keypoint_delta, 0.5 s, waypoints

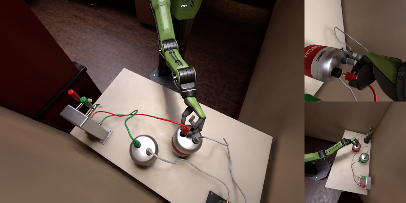R 132 572 148, -43 54 -72, 87 2 -50, 17, tips 18 27 125, 24 59 126, 7 59 125, -10 43 56. Base. Camera 856, -2 90 44, 100 3 0

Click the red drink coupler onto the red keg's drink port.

R501502501512500492486500507t503530489i497481492m499490496r500500501 B500500500
